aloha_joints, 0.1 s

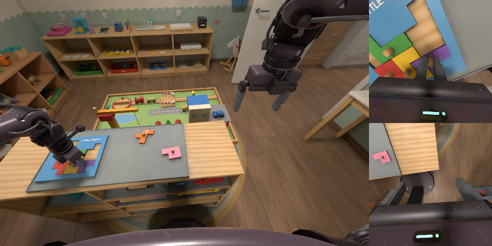R joints -24 142 44 110 -77 45 146, 425 -239 338, 0 0 -100, 0 -100 0, 110. L joints 101 76 -121 95 -69 1 -103, 415 441 40, 0 0 -100, -52 -85 0, 13. Torso joints 694. Base. Camera 122 -12 623, 65 -2 -76, -4 -100 -1
[1.756, 1.323, -2.116, 1.662, -1.206, 0.017, -1.792, 0.12, -0.422, 2.477, 0.761, 1.926, -1.346, 0.783, 2.554, 1.00, 0.694, 0.000, 0.000, 0.000]

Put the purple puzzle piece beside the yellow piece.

[1.782, 1.317, -2.153, 1.663, -1.194, 0.023, -1.788, 0.27, -0.424, 2.476, 0.761, 1.928, -1.344, 0.780, 2.556, 1.00, 0.695, 0.000, 0.000, 0.000]
